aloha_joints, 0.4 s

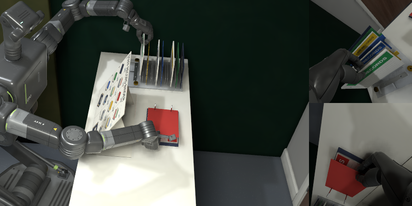R joints 85 5 -92 46 111 -58 122, 622 102 43, 2 94 -34, 5 -34 -94, 0, tips 15 40 124, 23 52 126, 6 51 126, -10 43 56, -22 41 51. L joints 139 93 -115 107 68 -80 21, 424 546 210, -5 20 -98, -98 -21 0, 0, tips 15 -40 124, 23 -55 125, 6 -55 125, -10 -42 56, -22 -42 51. Torso joints 235. Base. Camera 795 -1130 1383, -12 72 -68, 97 24 9
[2.432, 1.617, -2.003, 1.865, 1.188, -1.391, 0.375, 0.00, 0.015, -0.040, 0.124, 0.023, -0.055, 0.125, 0.006, -0.055, 0.125, -0.010, -0.042, 0.056, -0.022, -0.042, 0.051, 1.491, 0.090, -1.597, 0.810, 1.931, -1.020, 2.123, 0.00, 0.015, 0.040, 0.124, 0.023, 0.052, 0.126, 0.006, 0.051, 0.126, -0.010, 0.043, 0.056, -0.022, 0.041, 0.051, 0.235, 0.000, 0.000, 0.000]

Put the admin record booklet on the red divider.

[2.465, 1.553, -1.926, 1.829, 1.252, -1.489, 0.371, 0.00, 0.018, -0.064, 0.114, 0.021, -0.043, 0.120, 0.006, -0.043, 0.119, -0.011, -0.042, 0.056, -0.021, -0.041, 0.051, 1.492, 0.092, -1.596, 0.810, 1.932, -1.022, 2.121, 0.00, 0.015, 0.039, 0.124, 0.023, 0.053, 0.126, 0.006, 0.053, 0.126, -0.010, 0.043, 0.056, -0.021, 0.041, 0.051, 0.235, 0.000, 0.000, 0.000]
